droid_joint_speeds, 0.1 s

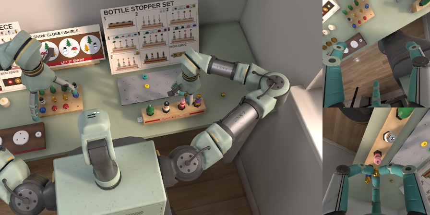R joints 108 67 -112 124 -117 99 -153, 389 -335 140, 0 0 -100, 100 -3 0, 13, tips 0 -15 132, 13 7 132, -12 7 131. L joints 119 38 -78 117 -103 131 -51, 351 152 375, 0 0 -100, 0 -100 0, 142, tips 0 82 147, 71 -41 147, -71 -41 147. Torso joints 350. Base. Camera -248 -54 1315, 45 -13 -88, -22 -98 3

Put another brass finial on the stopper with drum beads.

[0.01, 0.02, 0.00, -0.01, -0.01, 0.00, -0.13, 1.00, 0.000, 0.000, 0.000, 0.000, 0.000, 0.000, 0.000, 0.000, 0.000, 0.00, 0.00, 0.00, 0.00, 0.00, 0.00, 0.01, 0.00, 0.000, 0.000, 0.000, 0.000, 0.000, 0.000, 0.000, 0.000, 0.000, 0.000, 0.000, 0.000, 0.00]
